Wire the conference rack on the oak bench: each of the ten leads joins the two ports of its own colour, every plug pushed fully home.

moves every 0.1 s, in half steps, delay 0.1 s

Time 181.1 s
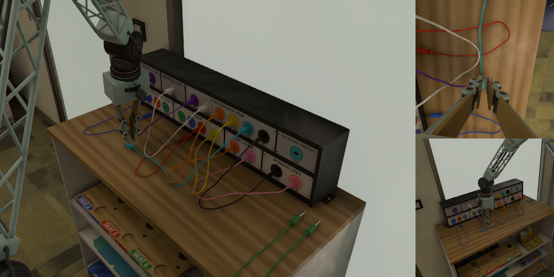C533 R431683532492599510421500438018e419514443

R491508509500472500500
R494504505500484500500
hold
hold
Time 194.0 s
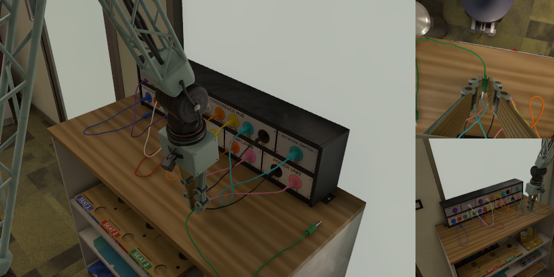C533 R488679446507599512430496572013e439494393

R421500576
R421500578505498508500
R421500578505500508500
R425498581
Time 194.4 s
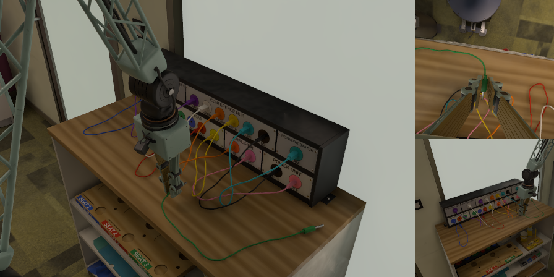C533 R470679462505599513430495572013e432495401

R429492585507500505500
R442486590
R453478595507500507500
R467470599
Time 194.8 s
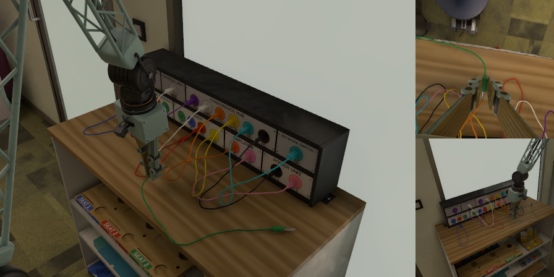C533 R456678480504599514431493572013e424496408

R483464602505500508500
R499458602507500505500
R511454599506500503500
R517450597506500503500
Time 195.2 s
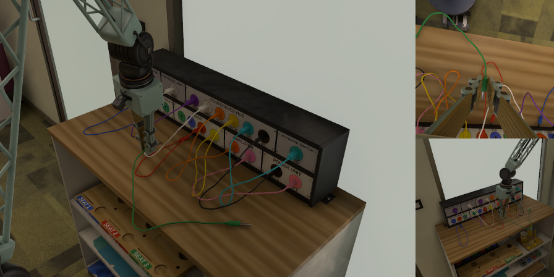C533 R452670502501599515431490572013e423499415

R521452596
R523456596506500501500
R523462600506502501500
R526474604506502501500
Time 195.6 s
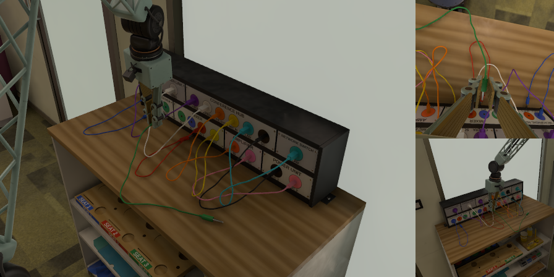C533 R456659522499599517432487572013e424502422

R524488606506500501500
R523506602506500501500
R520524591
R508562562508502501500
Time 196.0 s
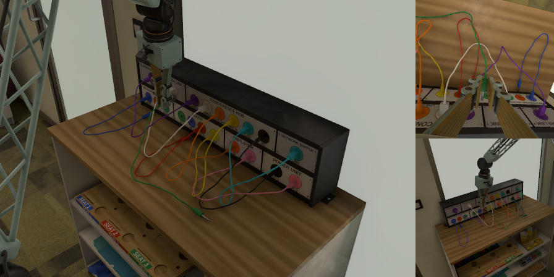C533 R461656544497598517432486572013e429511435

R495592531
R492600517
R493594513
R502566518
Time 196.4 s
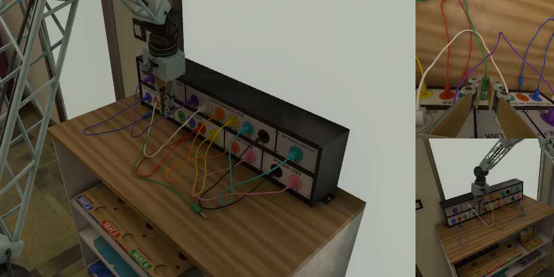C533 R461673554497598520433483572013e432520447

R512536519
R511512511
hold
hold
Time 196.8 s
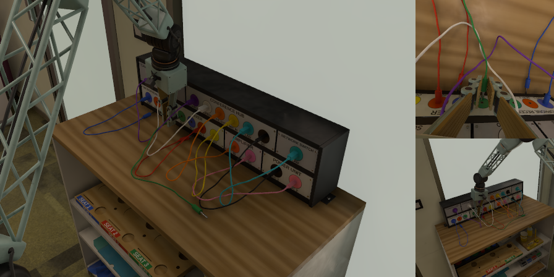C533 R462682557497598520433483572013e434525453

hold
R502500504
R507500507
R507500507
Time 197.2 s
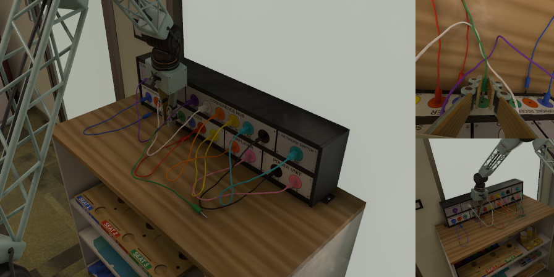C533 R462682557497598521433483572013e434525453

R509500507
R513500511
R520502518502500498500
R522500522
